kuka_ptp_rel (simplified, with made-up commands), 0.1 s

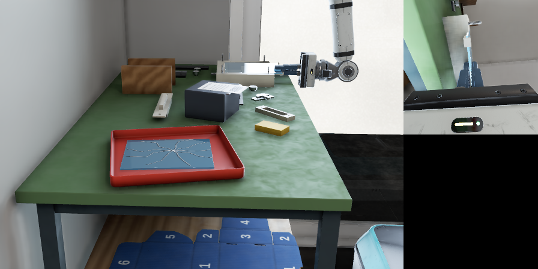R joints 27 59 131 -31 -99 85, 581 -135 39, 100 7 0, 0 0 100, 3. Torso joints 484. Base. Camera 672 1506 402, 9 -93 -34, -99 -10 0

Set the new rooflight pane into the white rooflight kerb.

PTP_REL {A1 -0.09, A2 -0.36, A3 0.18, A4 0.31, A5 0.90, A6 0.43}
GRIP(18.1)
